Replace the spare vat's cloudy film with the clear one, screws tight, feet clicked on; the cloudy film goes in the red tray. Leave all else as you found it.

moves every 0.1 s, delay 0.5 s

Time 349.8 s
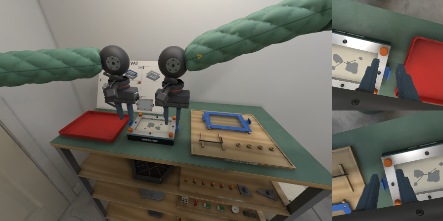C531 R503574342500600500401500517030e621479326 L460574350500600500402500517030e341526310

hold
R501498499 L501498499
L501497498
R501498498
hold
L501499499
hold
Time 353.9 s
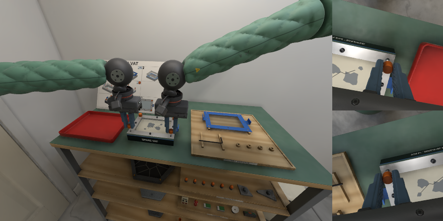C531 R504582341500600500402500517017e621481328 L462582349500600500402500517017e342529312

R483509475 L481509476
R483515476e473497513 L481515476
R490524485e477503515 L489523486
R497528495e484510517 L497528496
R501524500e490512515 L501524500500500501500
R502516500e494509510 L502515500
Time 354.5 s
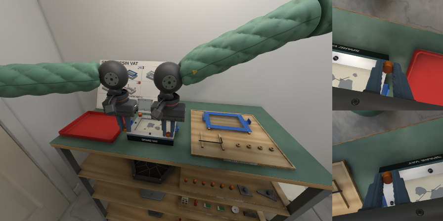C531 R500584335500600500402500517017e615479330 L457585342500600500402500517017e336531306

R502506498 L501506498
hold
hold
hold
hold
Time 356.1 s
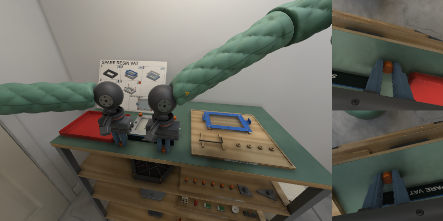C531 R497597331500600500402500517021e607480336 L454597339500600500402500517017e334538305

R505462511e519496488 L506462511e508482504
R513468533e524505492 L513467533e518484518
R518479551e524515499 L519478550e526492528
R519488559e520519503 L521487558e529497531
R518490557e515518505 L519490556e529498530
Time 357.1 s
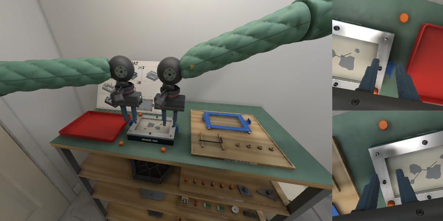C531 R505580357500600499402500517030e621484330 L463580364500600499402500518030e347529316

L500499501
R499498499
hold
R500499499
hold
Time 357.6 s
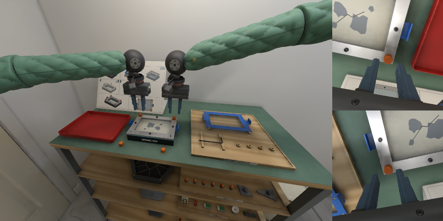C531 R510578371500600500402500517030e624487330 L468578378500600500402500517030e354528323

L498499498
hold
hold
hold
R500508499 L500508499
R499517499 L500518499
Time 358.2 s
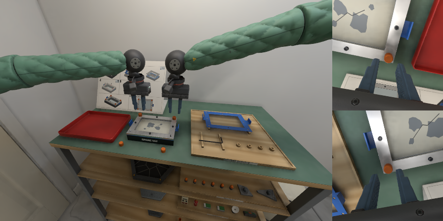C531 R510578371500600500402500517030e624487331 L467578378500600500402500517030e354528323

R499520499 L500521499
R499517499e495508510 L500516499
R500509499e496505507 L500508499
Re497503505
hold
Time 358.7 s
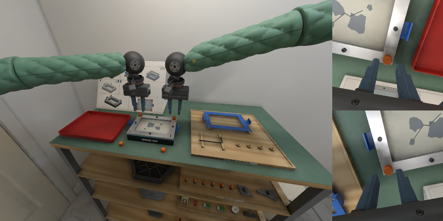C531 R510582371500600500402500517030e624489332 L467583378500600500402500517030e354531323

R500499499500500500470 L500499499500499499470
R500499499
L500499499500500500500
hold
hold
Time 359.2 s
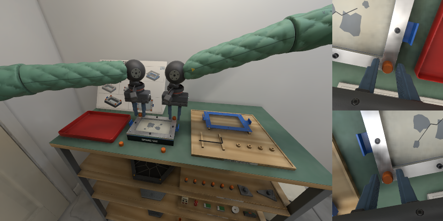C531 R510587371500600500402500517030e623490334 L467587378500600500402500517030e353533324

L500497499
hold
L500495499
L500493499
R500497499 L500490499
L500492499
R500495499 L500490499
R500493499 L500489499e502496501
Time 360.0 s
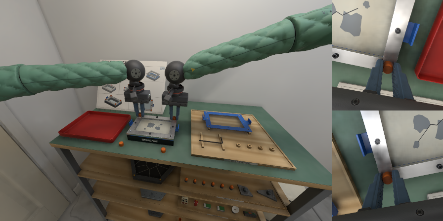C531 R510587371500600500402500517017e623490334 L467587378500600500401500517017e353533323

R500492499 L500492498
R500492499 L500496499
R500490499
R500488499
R500491499
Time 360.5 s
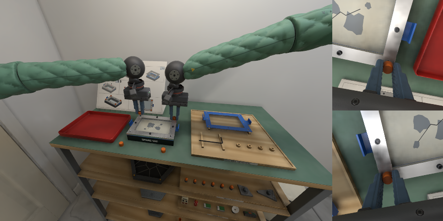C531 R510586371500600500402500517017e623490333 L467583378500600500401500517017e354531323

hold
hold
hold
R499500484e498499500 L499499484
R498501467e499496497 L498500467
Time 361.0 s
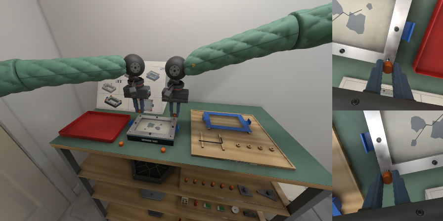C531 R510582371500600500402500517017e624489332 L467582378500600500401500517017e354530323

R498500453e501495495 L497500453
R498500446e501494495 L496501447
R498502444e499493495 L497502445
R497504445e497492496 L497504445
R498507450e494494499 L497508450
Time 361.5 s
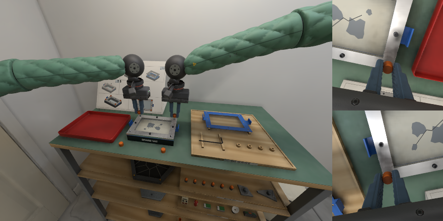C531 R509582364500600500402500517017e624487330 L467582371500600500401500517017e351530320

R498513457e492497504 L498513458
R499522474e489504512 L499522474
R500529491e489510517 L500529491
R500524500e492511515 L501525500
R501517499e494508511 L501517500
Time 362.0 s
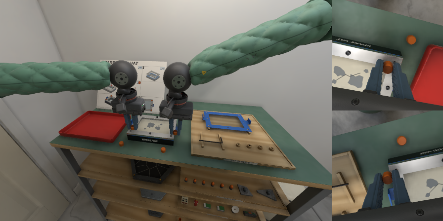C531 R508584336500600501402500517017e624481326 L465585343500600501401500517017e343529313

R501506498 L500506498
hold
L501499498
hold
hold
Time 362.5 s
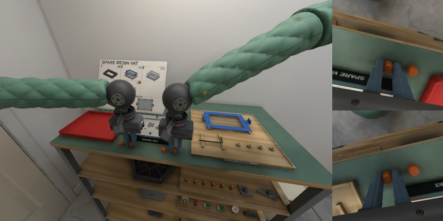C531 R508597329500600500402500517017e619483331 L465597337500600500401500517017e342535313

R500499499
hold
R500499499 L501499500
hold
hold
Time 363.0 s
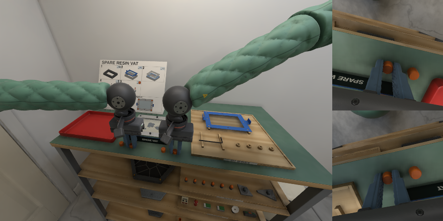C531 R508597329500600500402500517017e619483331 L465598337500600500401500517017e342536314

hold
R500499499500500501513 L500499499501500500513
hold
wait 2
L501488499
L501469499
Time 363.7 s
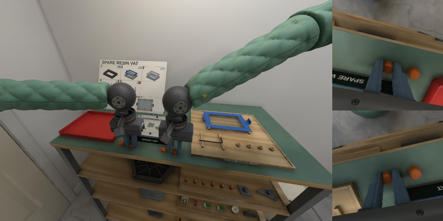C531 R508597329500600500402500517017e619484331 L465598337500600500401500517017e342536314

L501465499500508500486
L500476500500522500500e502494499
L500488503500534501500
L500490507500543501500
L500492509500546500500
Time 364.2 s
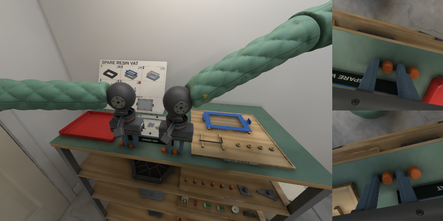C531 R508597329499600500402499517030e619484331 L465594337500600501401500517030e342533313

L500493510500547500500e501512505
L500495511500548500500e504510506
L501495511500548500500e504512507
L500496512500548501500e502513507
L500497512501548501500e503513507
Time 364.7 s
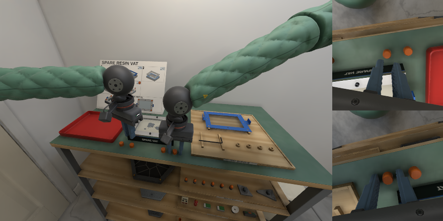C531 R508598329499600500402499517030e619484331 L465584339500600500426500567016e342534314

R501488499 L501498512501548500500e503515507
R501470499 L500498512500548500500e504515507
R500465499500507500486 L500498511500548500500e505514507
R500478500500521499500 L500498511501547500500e504513506
R500488503500534499500e493483489 L500498512501547500500e504513507
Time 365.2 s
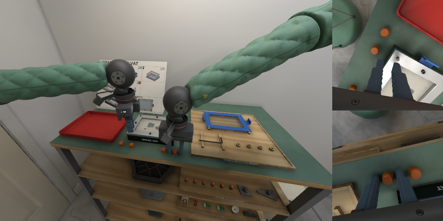C531 R508597329499600500402499517030e619484331 L465582346500600500506500600016e344539316

R499491506500543500500e490481487 L500499512500549500500e505513507
R500492508500546500500 L500498512500548500500e504512506
R500492509500548500500e496495498 L500498512500548500500e505513506
R500494509500548500500e501506506 L500498511501548500500e505512506
R501497511500547500500e501507507 L501499512501547500500e505511506
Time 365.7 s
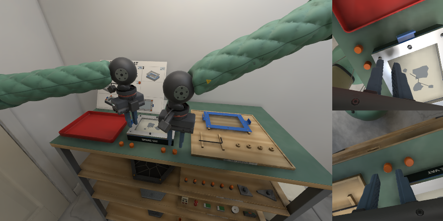C531 R508586330500600500408500538016e621476323 L465582353500600500583500556016e345545319

R500496511501547500500e498504505 L501498511501543501500
R500497510501547500500e497503505 L500498508500535500500
R500497510500548500500e500508509 L500498505500525500500
R499497511500548500500e497505507 L500498502500512500500
R500498511500548500500e497506508 L500499500
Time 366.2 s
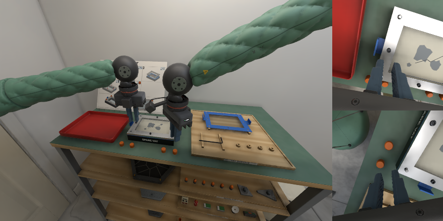C531 R508583335500600499471500596016e620472320 L465581360500600500595500469016e348550322

R500498511500547500500e497505507
R500498511500548500500e499508509
R500498510500547499500e495504507
R500498511500548499500e497506508
R499498511501547500500e498508509
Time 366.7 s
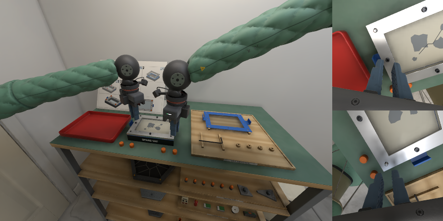C531 R508582341500600500557500582016e620473320 L465581364500600500571500429016e349551323

R500499511501547500500e498507509
R500498511500547500500e496504508
R500498511500548500500e496505508
R500498510500547500500e499510510
R500499509500543500500e497508509
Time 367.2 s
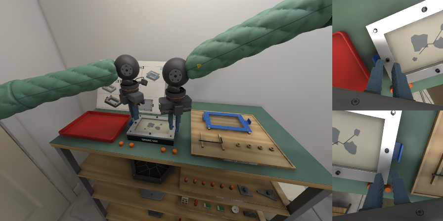C531 R508581348500600500600500506016e620475322 L465581363500600500571500430016e349551323

R500499508500537500500e492499504
R500498505500525500500
hold
R500498500501502500500
hold
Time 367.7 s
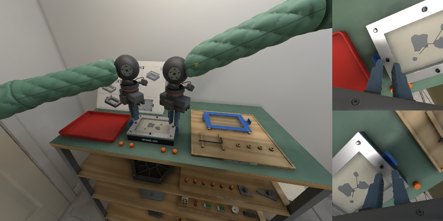C531 R507581354500600500567500426016e620476324 L465581363500600500571500430016e349551323

R500499499500500500500
R500504499 L501503499
R499512499 L500511499
R499515499 L500515499
R500513499 L500513499
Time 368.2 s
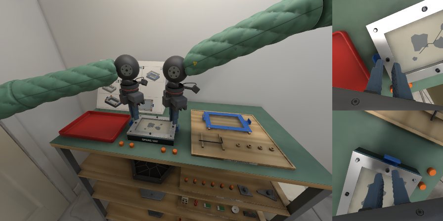C531 R507581356500600500543500410016e618474323 L465581363500600500571500430016e349551323

R501507499500501500484 L500507498501500500484
hold
hold
R500499499
L501498499
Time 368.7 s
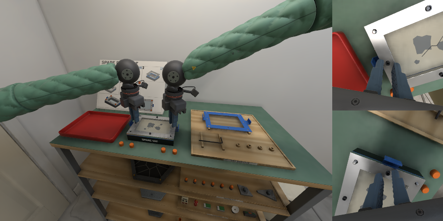C531 R507586356500600500543500410016e617476326 L465586363500600500571500430016e348555323

hold
R500499499500487500500 L501498499500488500500
R500499499500466500500 L501498499500467500500
R500499499500451500500e510526517 L501498499500452500500e500495500
R500499499500447501500 L501498499500447500500
R499499499500447501500e510527516 L500498499500447499500
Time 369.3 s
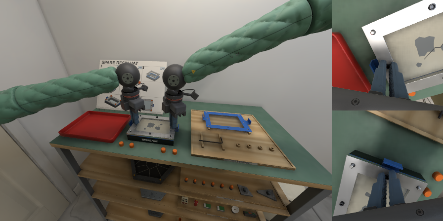C531 R507588356500600500542500409007e616476326 L464588363500600501571501430007e348555323

R499499499500446501500 L500498499500447499500
R499499499500445500500e507526514 L500498499500445500500e500494501
R500499499500446500500 L501498499500446500500
R500499499500446501500e507524512 L501498499500445500500e501493499
R500499499500448501500 L500498499500447500500
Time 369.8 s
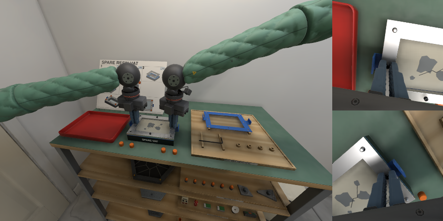C531 R507588356500600500592500460007e622487332 L465588363500600500600500495007e348552322

R500499499500446500500e504523512 L500498499500446500500
R500499499500446500500 L500498499500447500500
R499499498500446500500e503521510 L500498499500447500500e500494501
R500499498499447500500 L500498499500447500500
R500499499499446500500e502519509 L500498499500446500500e501493500
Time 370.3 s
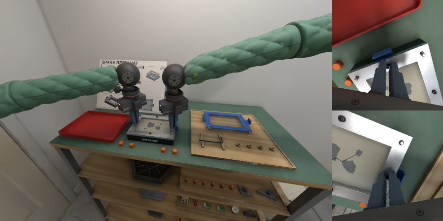C531 R507587356500600500582500558007e627498337 L465588363500600500556500583007e347548321

R500499499499446500500 L500498499500445500500
R499499499500446501500e501518508 L500498499500446500500
R499499499500446501500 L500498499500446500500
R499499499500446500500e501518508 L500498499500446500500e501492500
R499499499500447500500 L500498499500447500500
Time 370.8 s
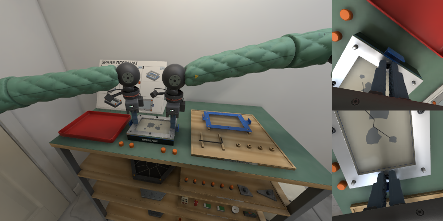C531 R507587356500600500493500600007e630508340 L465587363500600500459500591007e347543320

R499499499500447501500e500518507 L500498499501447500500
R499499499500446501500 L500498499501446500500
R499499499500447500500e500515506 L500498499500447500500e502492500
R499499499500447500500 L500498499500447499500
R499499499500447500500e499514506 L500498499501447499500
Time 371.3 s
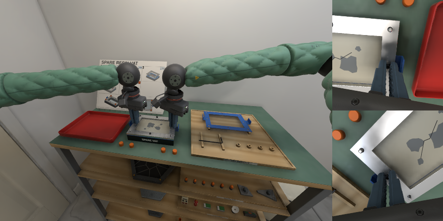C531 R507587356500600500411500546007e631517343 L464588363500600500401500512007e347538319

R499499499500446500500 L500498499500446500500
R499499499500454500510e499514506 L500498499500454500510e503492500
R499499499500473500509 L500498499500473500508
hold
L500499499
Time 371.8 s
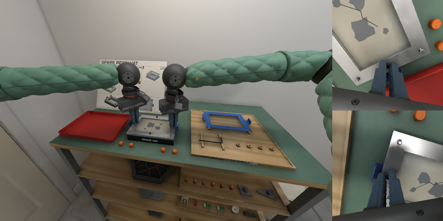C531 R507587356500600500414500448007e632523345 L464587363500600500438500422007e347533318

R499499499500507500500 L500499499500507500500
R500498498500528500500e498496500 L500499499500528500500
R500498498500547500500 L500498499501547500500
R500498499500554500500e498490498 L500499499500554500500e500513504
R500499499500554500500 L500499499500554500500
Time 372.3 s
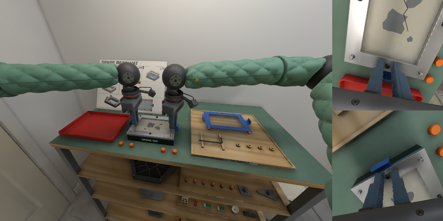C531 R507587356500600500453500412016e632526347 L464587363500600500487500401015e347530317

R500499499500555500500e497489498 L500499499500555500500
R500499499500553500500 L500499499500554500500
R500498499500554500500e497489498 L500498499500554500500e502511505
R500498499500555500500 L500499499500554501500
R500499499501553500500e496488497 L500498499501553500500
